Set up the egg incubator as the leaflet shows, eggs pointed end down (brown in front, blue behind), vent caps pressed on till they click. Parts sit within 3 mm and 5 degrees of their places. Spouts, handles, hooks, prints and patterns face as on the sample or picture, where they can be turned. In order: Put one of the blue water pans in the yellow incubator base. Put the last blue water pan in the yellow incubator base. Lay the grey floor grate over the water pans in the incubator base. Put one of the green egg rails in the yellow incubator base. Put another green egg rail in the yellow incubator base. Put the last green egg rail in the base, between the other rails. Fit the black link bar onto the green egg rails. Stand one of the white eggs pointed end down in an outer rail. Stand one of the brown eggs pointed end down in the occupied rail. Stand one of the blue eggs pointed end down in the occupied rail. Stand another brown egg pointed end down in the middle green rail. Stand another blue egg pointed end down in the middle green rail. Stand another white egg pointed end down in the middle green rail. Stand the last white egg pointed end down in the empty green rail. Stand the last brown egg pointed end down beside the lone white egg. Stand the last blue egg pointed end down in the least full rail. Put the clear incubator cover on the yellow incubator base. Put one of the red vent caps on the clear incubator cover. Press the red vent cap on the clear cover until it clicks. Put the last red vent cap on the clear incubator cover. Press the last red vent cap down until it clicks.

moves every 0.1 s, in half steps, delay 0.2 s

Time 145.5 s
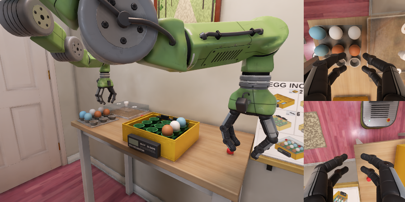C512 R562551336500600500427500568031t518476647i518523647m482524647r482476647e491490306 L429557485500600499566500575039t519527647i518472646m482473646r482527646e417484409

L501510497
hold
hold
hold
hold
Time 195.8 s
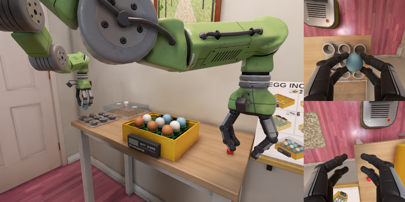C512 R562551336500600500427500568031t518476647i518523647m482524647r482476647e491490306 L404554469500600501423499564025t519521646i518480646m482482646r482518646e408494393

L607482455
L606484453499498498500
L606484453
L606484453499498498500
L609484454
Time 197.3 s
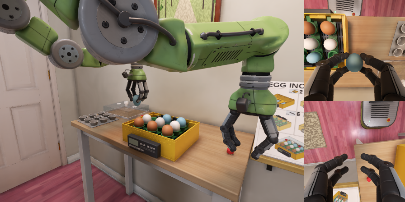C512 R562551336500600500427500568031t518476647i518523647m482524647r482476647e491490306 L487541435499600501421498561025t519521646i518480646m482482645r482518645e428492385

L575548466
L542566480
L515568494
L499560498
L496544500
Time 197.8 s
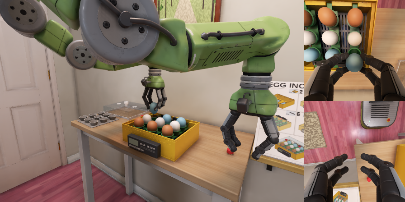C512 R562552336500600500427500568031t518476647i518523647m482524647r482476647e491490306 L505551427498600500421498561025t519521646i518480646m482482645r482518645e440492387

L496530500
L498520501
L500510500t500494498i500510497m500506498r500493498
hold
hold
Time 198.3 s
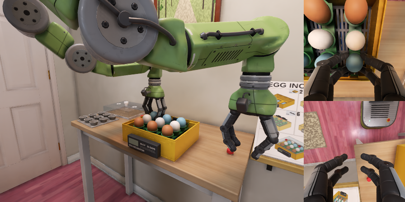C512 R562551336500600500427500568031t518476647i518523647m482524647r482476647e491490306 L505560427499600500421499561025t519521646i518480646m482482645r482518645e440495387

hold
hold
hold
L496498500
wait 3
Lt500497499i500505499m500503499r500496499
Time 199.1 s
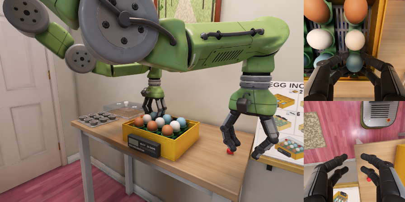C512 R562551336500600500427500568031t518476647i518523647m482524647r482476647e491490306 L505560427499600500421499561026t519521646i518479646m482482645r482518646e439495387

Lt500499500i500501500m500501500r500499500
Lt500501500i500499500m500499500r500501500
Lt500502500i500499500m500499500r500502500
Lt500502500i500498500m500498500r500502500
Lt500503500i500498500m500497500r500503500
Lt500503500i500497500m500496500r500504500
Lt500501500
Lt500501500i500498500m500496500r500504500
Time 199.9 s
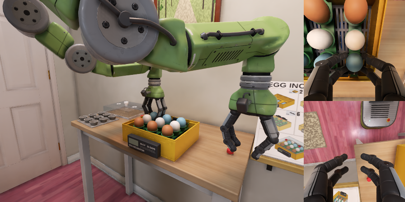C512 R562551336500600500427500568031t518476647i518523647m482524647r482476647e491490306 L505560427499600500421499561032t519525646i518476647m482479646r482522646e439495387

hold
R500492504500496500500 L497492499i500499500m500497501
R503484516500492500500 L497478499i500499500
R506478530500484500500 L497460499t499501500r500501500
R509474542500478500500 L497444499e503480501
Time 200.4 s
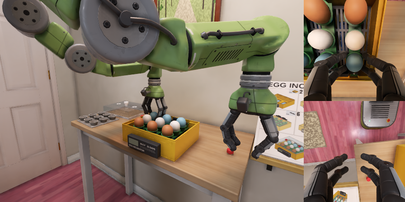C512 R562551337500600500426500567031t518476647i518523647m482524647r482476647e491489306 L505559427499600500421499561036t519526646i518474647m482474646r482526646e439495387

R510474544500476500500 L489438511500496500500
R508476540502480499500 L476440530500492500500
R503484527502486499500 L461458547500488500500t500496500i500505500m500505500r500496500
R501492513 L454482554498486501500
R499496503500498500500 L457496551498486501500t500496500r500496500
